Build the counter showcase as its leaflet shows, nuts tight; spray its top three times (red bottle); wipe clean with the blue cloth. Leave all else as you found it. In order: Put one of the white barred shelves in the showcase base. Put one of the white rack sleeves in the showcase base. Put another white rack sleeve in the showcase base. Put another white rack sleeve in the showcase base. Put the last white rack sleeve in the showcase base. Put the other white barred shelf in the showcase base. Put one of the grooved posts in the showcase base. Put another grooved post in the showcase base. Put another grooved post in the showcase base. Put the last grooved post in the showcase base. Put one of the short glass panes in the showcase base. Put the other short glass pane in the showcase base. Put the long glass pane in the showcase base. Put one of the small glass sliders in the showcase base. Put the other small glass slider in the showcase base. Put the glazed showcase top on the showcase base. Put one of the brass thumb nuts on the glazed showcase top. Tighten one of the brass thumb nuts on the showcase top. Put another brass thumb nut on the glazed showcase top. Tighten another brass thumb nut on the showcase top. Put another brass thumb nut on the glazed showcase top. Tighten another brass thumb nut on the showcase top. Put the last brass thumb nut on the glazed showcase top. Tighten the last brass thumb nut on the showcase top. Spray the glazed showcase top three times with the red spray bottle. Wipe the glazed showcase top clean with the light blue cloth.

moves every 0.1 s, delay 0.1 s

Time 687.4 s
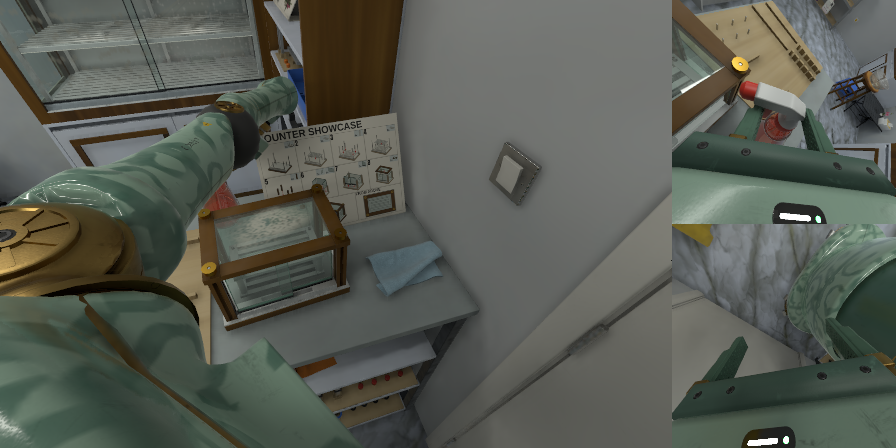C546 R537724177501600500410501543110e519605149 L428603398429558461434464566052e460556349

hold
L502499499497505497500
L503498498494510495500
L500497498495509496500
L501498498497505497500
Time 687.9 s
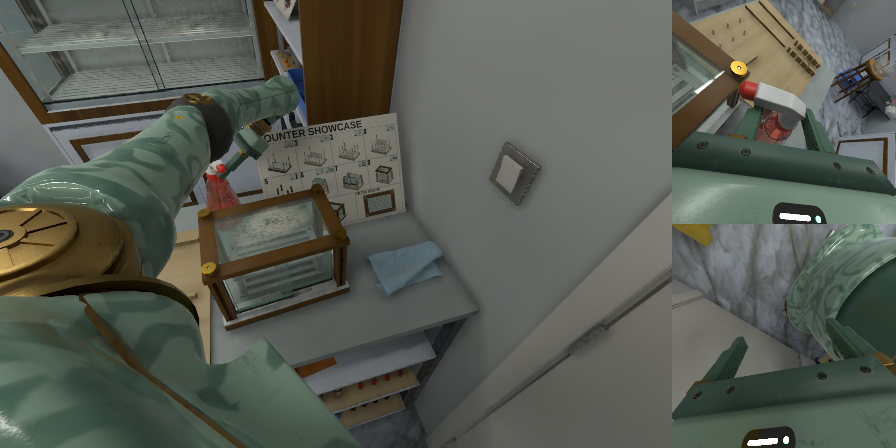C546 R538724177501600500410501543110e519605149 L429602398428560465440472575052e449553349

L502498498499503499500
L501499499500501500500
hold
hold
hold
